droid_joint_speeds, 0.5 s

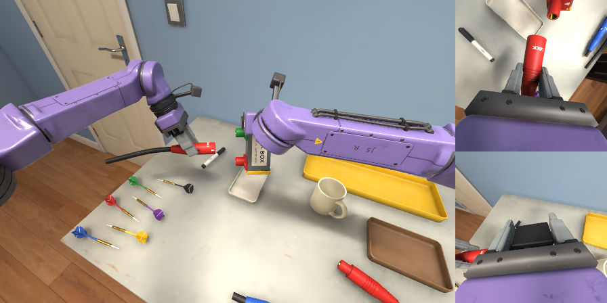R joints 119 39 81 113 27 88 55, 633 -97 266, 87 0 -50, 0 -100 0, 68. L joints 117 27 70 67 109 102 -84, 604 86 196, -16 -43 -89, -98 0 18, 34. Torso joints 576. Base. Camera 180 -1 562, 74 -2 -67, -3 -100 0

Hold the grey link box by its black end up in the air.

[0.01, -0.03, -0.01, -0.04, -0.09, -0.02, 0.04, 0.38, -0.03, -0.14, 0.05, -0.08, 0.02, -0.05, 0.10, 0.74, 0.000, 0.000, 0.000, 0.000]
